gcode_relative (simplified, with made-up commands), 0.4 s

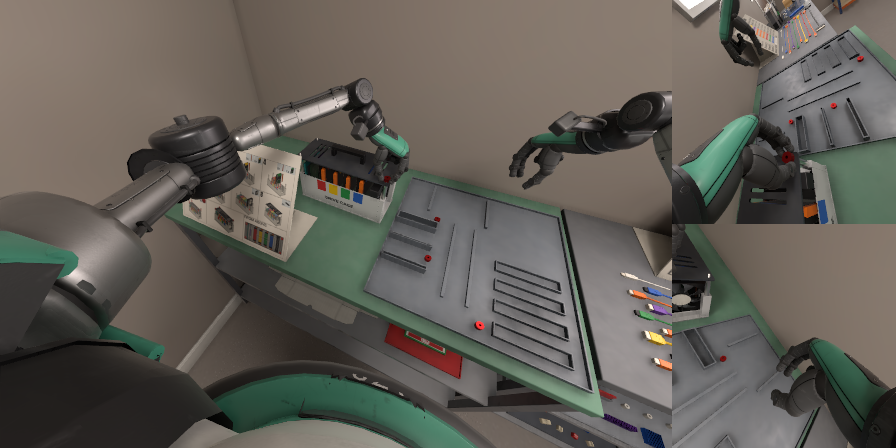R 610 -275 236, 0 -1 -100, 96 27 0, 28, tips 15 25 124, 24 68 125, 7 68 125, -10 40 66, -21 39 60. L 593 28 185, 1 1 -100, -16 99 1, 13, tips 16 -31 124, 25 -58 126, 7 -59 125, -9 -42 57, -22 -41 52. Base. Head 17 49. Camera 86 21 570, 61 19 -77, 28 -96 -1

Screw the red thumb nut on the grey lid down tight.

T2 G91 G1 X-0.3 Y-1.2 Z1.7 A-0.1 B0.0 C37.2 S24.4
T2 M100 (thumb) 0.1 5.4 0.0
T2 M100 (index) 0.0 -9.5 -0.9
T2 M100 (middle) 0.0 -6.8 0.2
T2 M100 (ring) -0.5 2.0 2.6
T2 M100 (little) -0.3 0.5 2.9
